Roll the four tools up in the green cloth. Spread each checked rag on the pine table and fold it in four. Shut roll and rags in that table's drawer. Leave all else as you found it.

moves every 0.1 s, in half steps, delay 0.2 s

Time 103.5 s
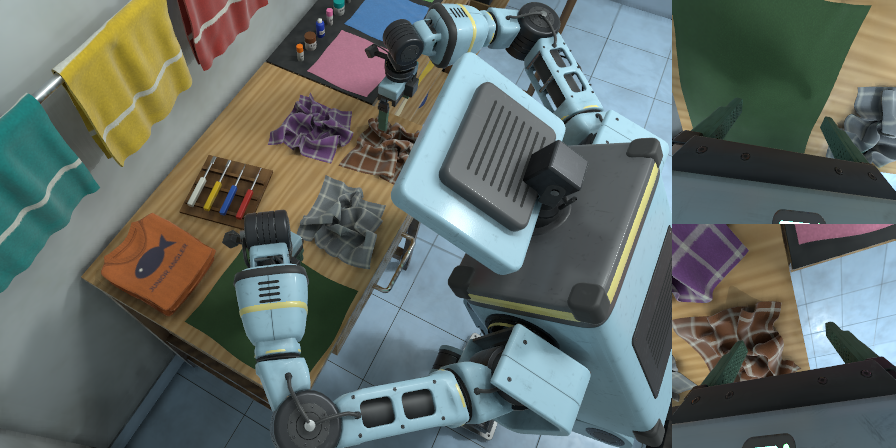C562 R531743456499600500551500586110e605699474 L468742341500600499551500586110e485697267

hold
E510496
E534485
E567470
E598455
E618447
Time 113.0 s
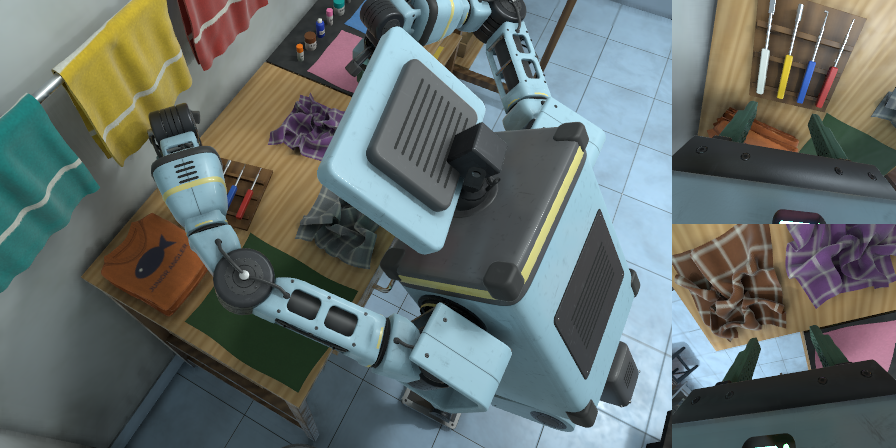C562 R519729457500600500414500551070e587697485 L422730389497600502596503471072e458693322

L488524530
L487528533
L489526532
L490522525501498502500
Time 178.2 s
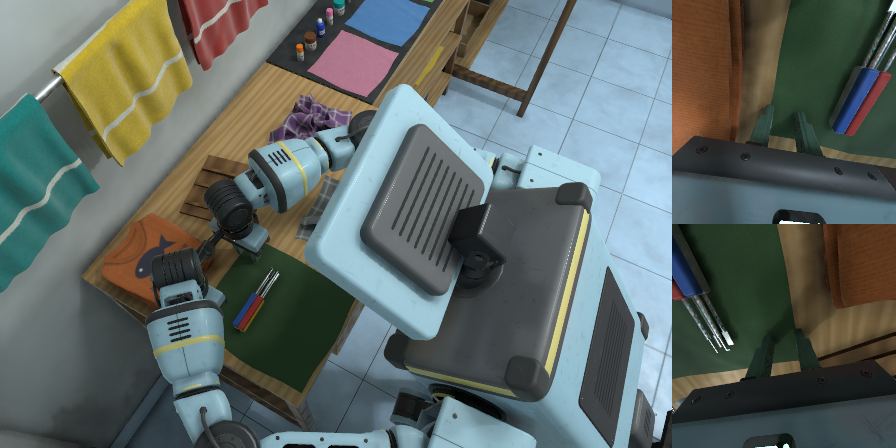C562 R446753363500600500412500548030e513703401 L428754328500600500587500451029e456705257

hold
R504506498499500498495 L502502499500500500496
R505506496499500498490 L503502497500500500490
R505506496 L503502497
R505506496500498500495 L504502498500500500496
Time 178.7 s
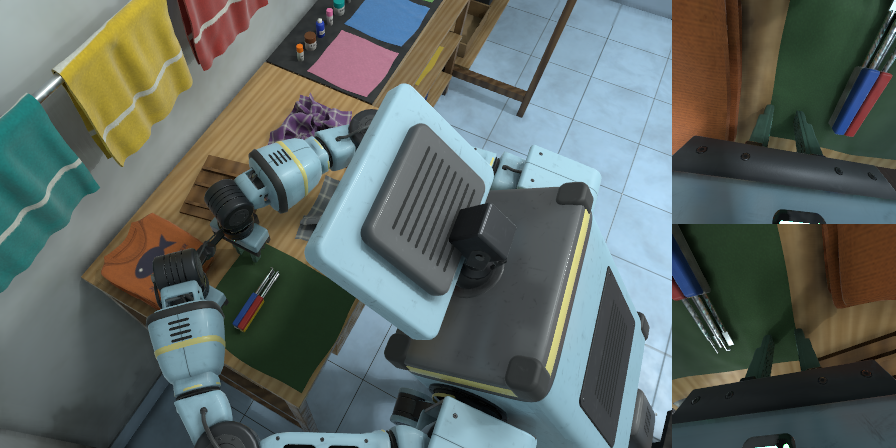C562 R447753363500600500412500548020e513703401 L429754328500600500587500451020e456706256

R505504498 L504502498
R505504498499500498495 L504502498500500500495
R505504498 L504502498
R505504498499500498497 L503502497500500500497
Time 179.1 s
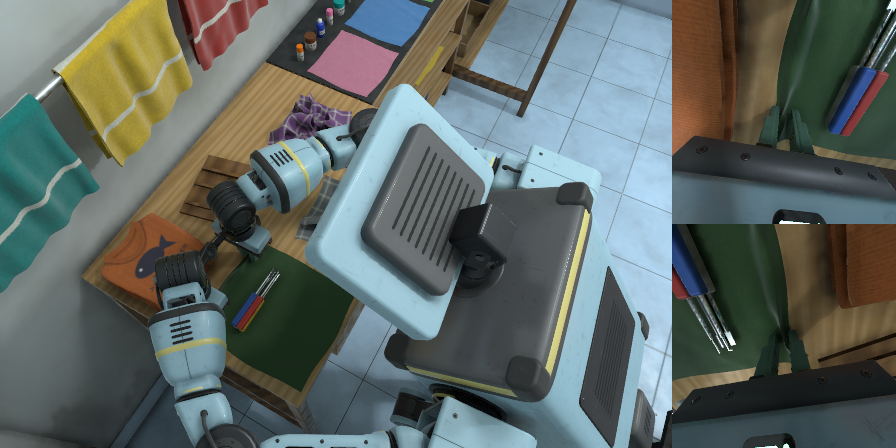C562 R447753362499600500412499547011e513703402 L429754328500600500587500451010e456706256

R505504498 L505502496
R505504498500500500495
R505504498 L504502498
R505502498 L504502498
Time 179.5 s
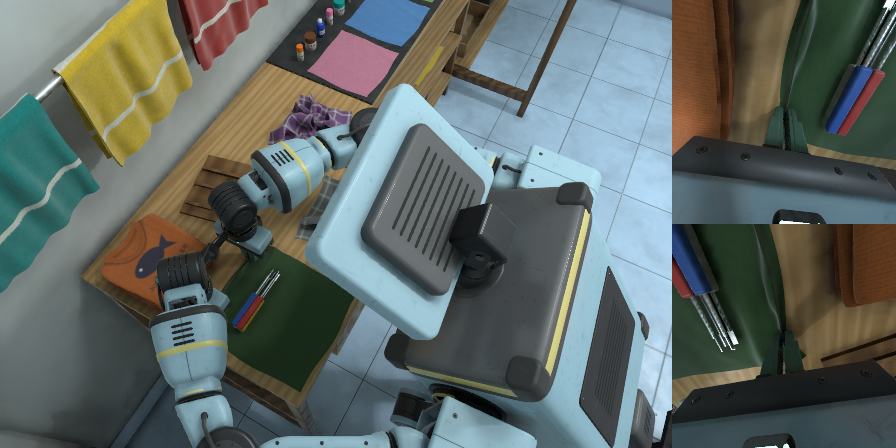C562 R448753361500600500412500548002e513703403 L430754327500600500587501451005e456706255

hold
L501502497
hold
hold
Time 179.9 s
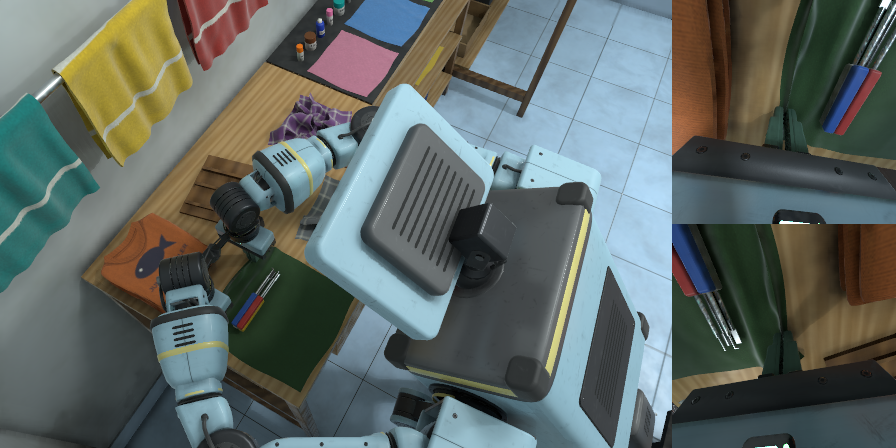C562 R449753361499600500412499548002e514703403 L431754327500600500587500451005e456706254

hold
R499496498502500504500 L500496500502500504500
R501488497505500506500 L502488499503500507500
R504480498507500510500 L504480498507500510495
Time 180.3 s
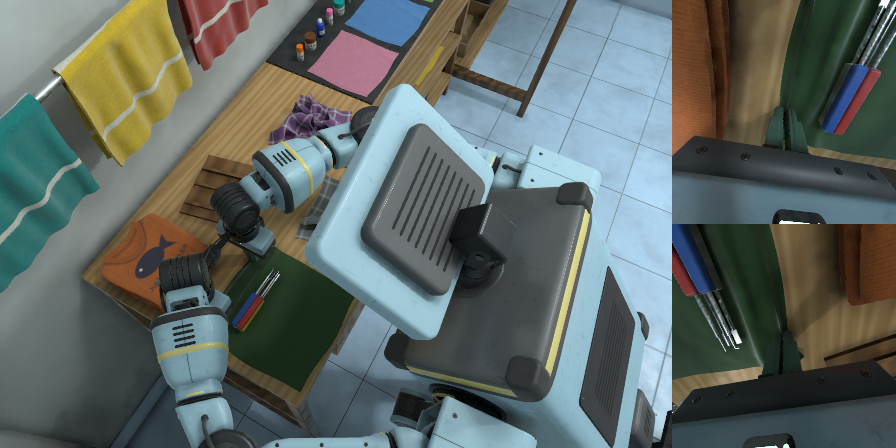C562 R449752361498600501412498548002e514702403 L431754327498600501587502451004e457706254

R505476498505500511500 L505474498507500510500
R507474497506500513500 L506474495508500512500
R509476496508500514500 L508478494508500512500
R510478493510500513500 L510480493508500512500
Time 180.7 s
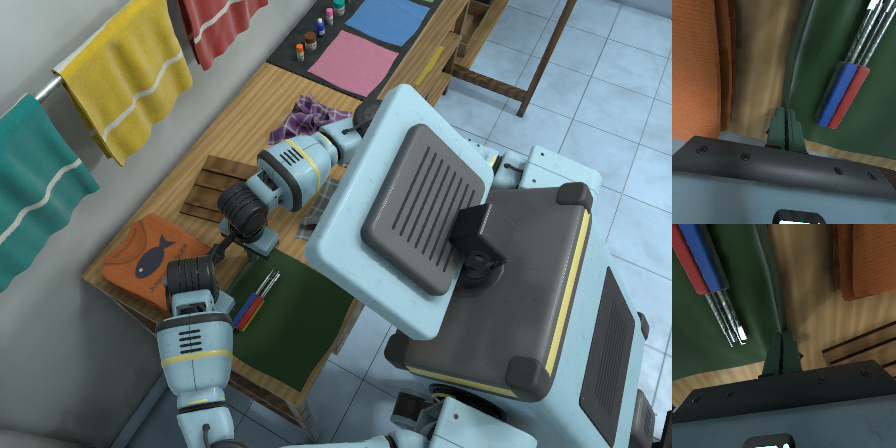C562 R451747360489599506413487547002e515699406 L432749326489599506586512451002e457704249

R512482492508500512500 L513480494508500514500e506486473
R514484492508500514500 L514482492509500516500
R516484491509500516500 L514484492509500516500
R517486490509500516500 L516488491509500516500
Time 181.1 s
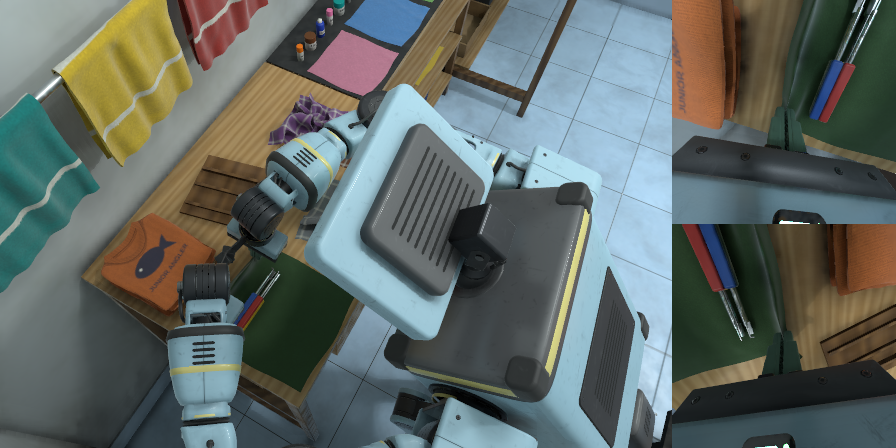C562 R454743358478597513415475546002e517695408 L435744324478597513584525452002e458702243

R517490490509500516500e509476505 L517490488509500516500
R519492489509500516500 L517492490509500516500
R519494489509500516500 L517494490509500516500
R517496490509500516500 L516496491509500516500
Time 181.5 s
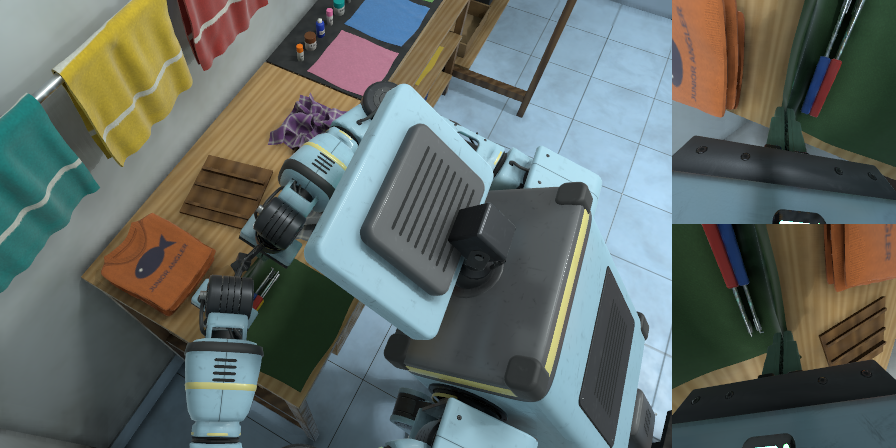C562 R457741356468593518418463544002e519690409 L438743322468593518581537454002e460702236

R517498488509500516500 L516498491509500516500
R517500488509500516500 L515502489509500516500
R517502490509500516500 L515504489509500516500
R516506491509500516500 L514506492509500516500e509502481
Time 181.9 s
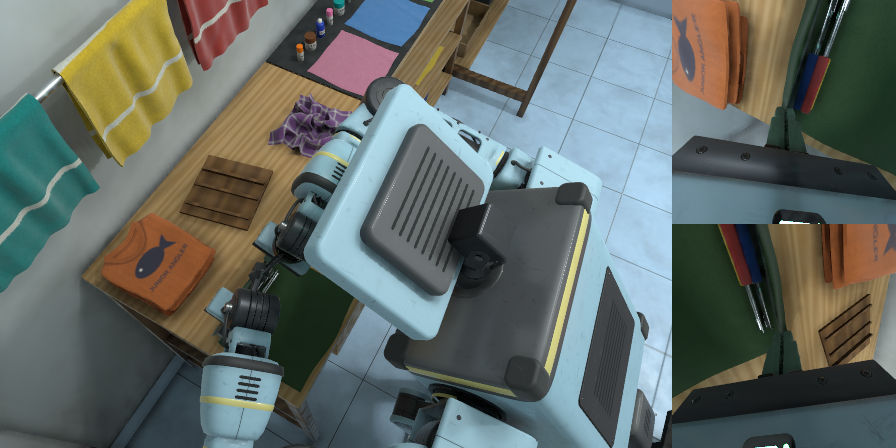C562 R461741354457587525423451541002e519688409 L442742320458587525576549457002e462703230

R514508492511500515500 L512508492509500516500
R514510492511500515500 L510510493509500516500
R514510492509500516500 L510512493509500516500
R511510495509500516500 L509508496509500516500
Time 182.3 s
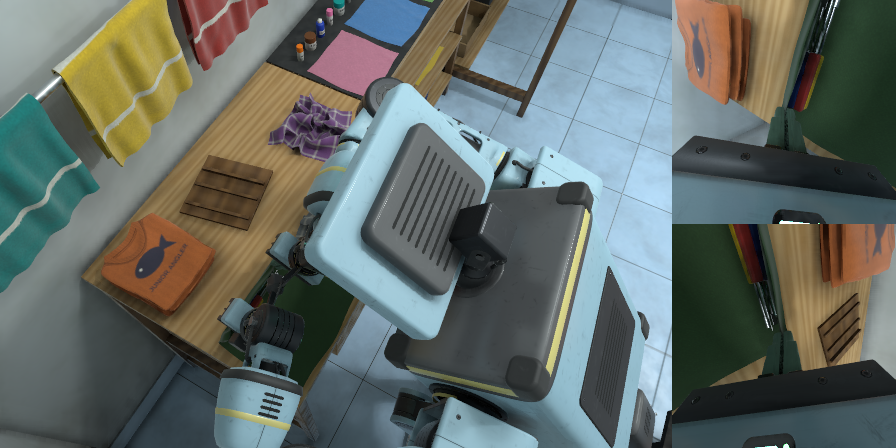C562 R465743352446578532431438537002e518686406 L445744318446578531568562462002e463705225

R507506497508500514500 L505506498508500514500
R504504498504500509500 L502504499506500508500
hold
L500500500
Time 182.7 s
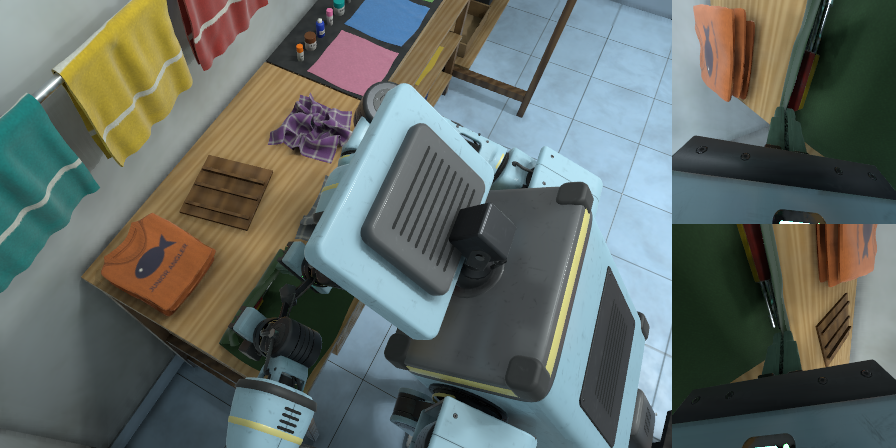C562 R466744351440572535436431534002e518686404 L446745318440572535563569465002e464707223

hold
hold
R501502497503500501500 L501500497502500504500
R505504496504500505500 L505502496502500505500
R508506494503500507500 L508506494502500505500
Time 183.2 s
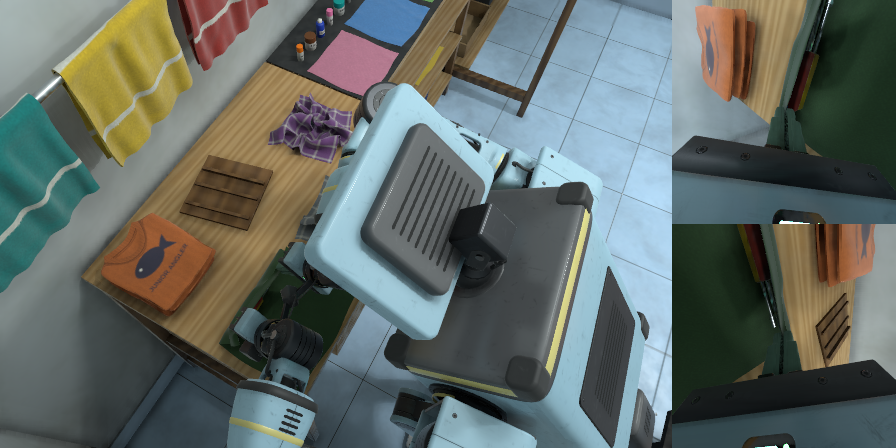C562 R466744351439571536437430533002e517686404 L446745317439571536562571465002e465708222

R511506495502500505500 L509504496502500505500
R509506496502500505500 L507504497504500505500
R507506497502500505500e498496490 L505504496504500505500
Re498494490
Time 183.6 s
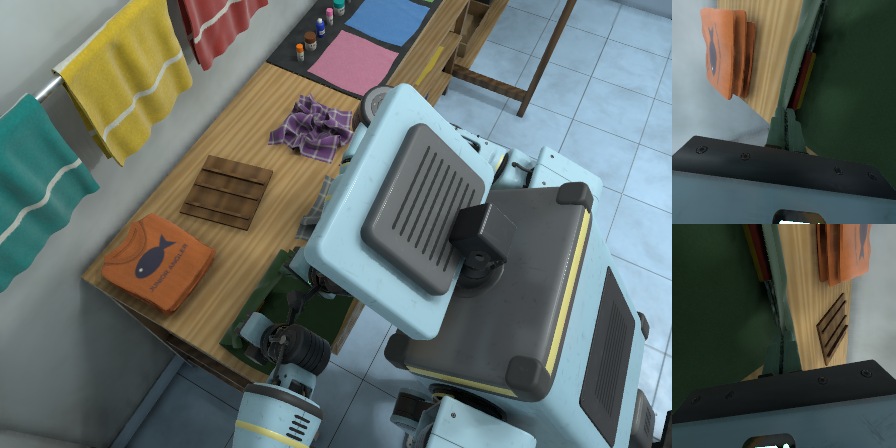C562 R468746350436568537440426531002e517687402 L448746317437568538559574467002e465709221

hold
R500500500
hold
L500500500500500500510
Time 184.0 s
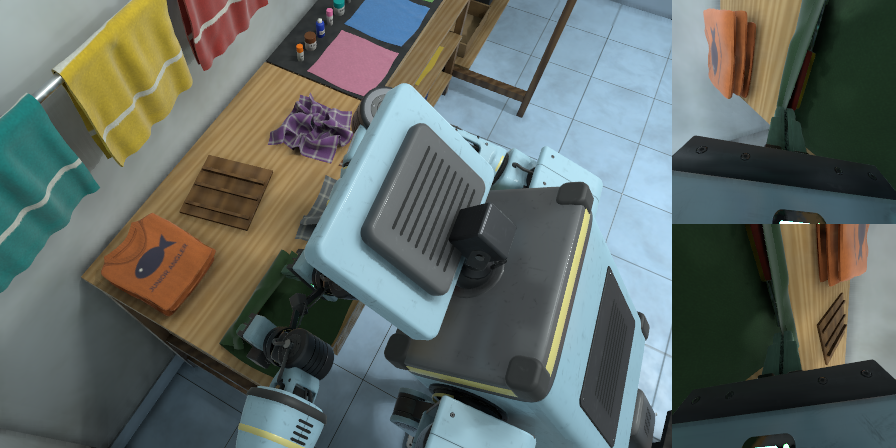C562 R468746349436567537441426531002e517686401 L448746316436567538559574467002e465710220

L500500500500500500507
hold
hold
L502500499500500500503
L502498499
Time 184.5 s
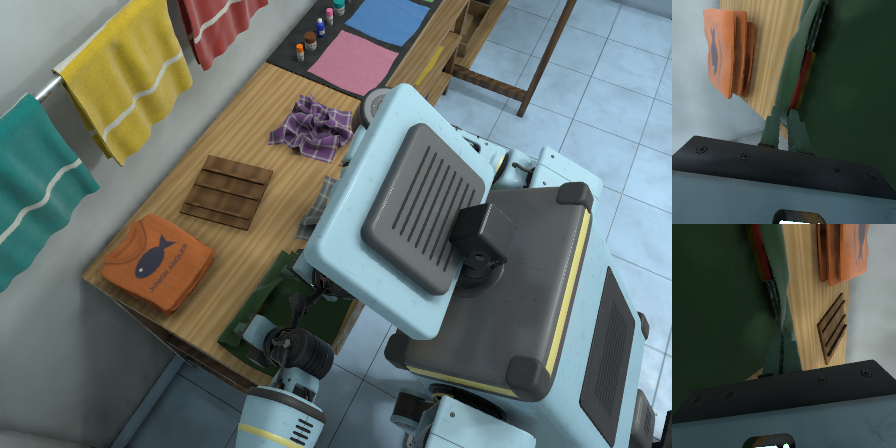C562 R468746349436567537441426531002e517686401 L448746316436567538559574467012e465710220

L502498499500500500509
L502498499
L504496498499500498505
L505494498494500492500
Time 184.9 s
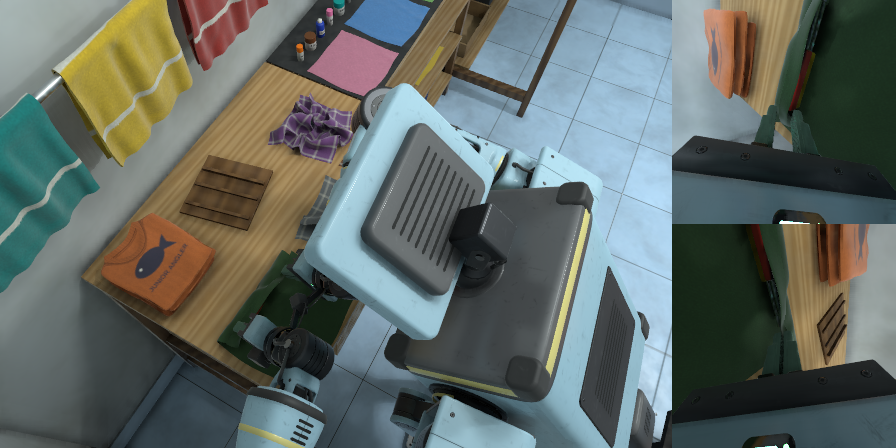C562 R468746349436567537441426531002e517686401 L449746316436567538559574467022e465709220

L507492497489500485504
L509486496489500481500
L512482497489500481505
L512482497489500481500
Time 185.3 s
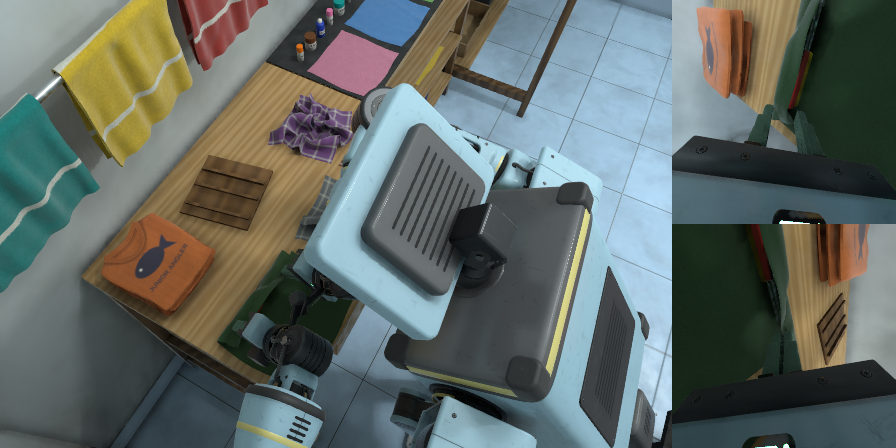C562 R468746349436567537441426531002e517686401 L450745316442574534564568464031e465706222

L508486499487500480504e495474518
L504490505486500478500e492474526
L502492510485498476503
L496494515484498474500
